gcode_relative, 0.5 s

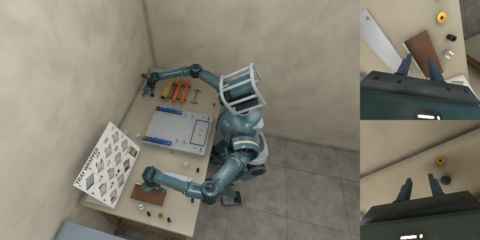R 674 -420 93, 49 -12 -86, -37 -93 -8, 42. L 534 368 105, 0 0 -100, 81 58 0, 42. Base. Camera 333 847 1334, 4 -62 -78, -100 -1 -5

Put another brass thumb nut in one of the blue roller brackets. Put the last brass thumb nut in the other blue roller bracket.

T1 G91 G1 X19.6 Y-73.9 Z-25.2 A-6.1 B-6.7 C5.5 S42.3
T2 G91 G1 X-14.1 Y53.4 Z-22.4 A-0.1 B0.0 C19.1 S42.3
